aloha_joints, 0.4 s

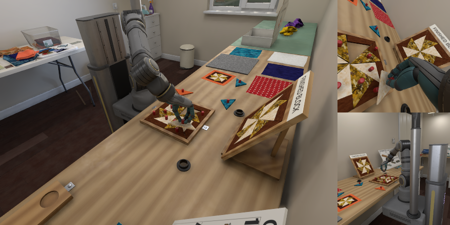R joints 27 1 -15 109 41 64 -92, 399 -158 72, 1 -1 -100, 83 56 0, 5, tips 13 31 104, 18 47 105, 3 49 105. Torso joints 357. Base. Camera 643 -561 462, -48 64 -60, 82 57 -5
[0.465, 0.025, -0.258, 1.910, 0.707, 1.125, -1.605, 0.06, 0.013, 0.031, 0.104, 0.018, 0.047, 0.105, 0.003, 0.049, 0.105, 0.357, 0.000, 0.000, 0.000]

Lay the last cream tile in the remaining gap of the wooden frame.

[0.363, -0.173, -0.161, 2.125, 0.671, 1.174, -1.687, 0.00, 0.012, 0.034, 0.103, 0.018, 0.045, 0.105, 0.004, 0.047, 0.105, 0.357, 0.000, 0.000, 0.000]
